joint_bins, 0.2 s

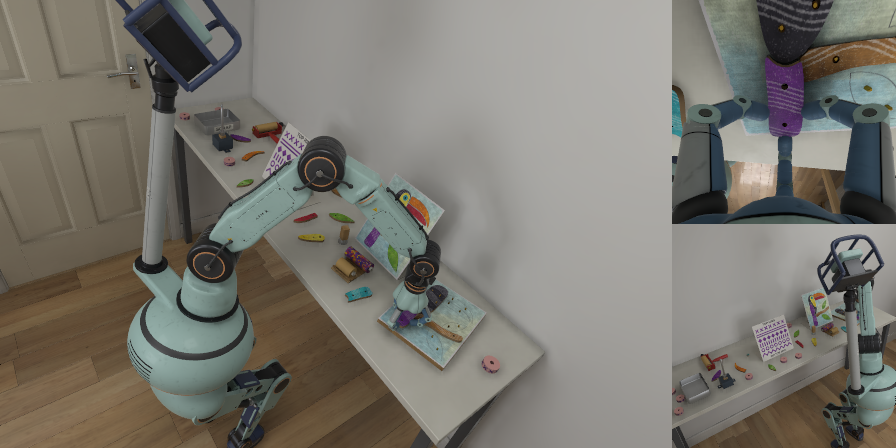R joints 53 26 98 13 49 60, 293 -405 28, 2 0 -100, -52 -86 -1, 39, tips 0 -26 133, 25 15 133, -23 15 133. Torso joints 157. Base. Camera -486 -690 981, 62 46 -63, 68 -72 15

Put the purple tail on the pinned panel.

128 129 129 128 126 128 43 128 128 128 128 128 128 128 128 128 128 128 128 128
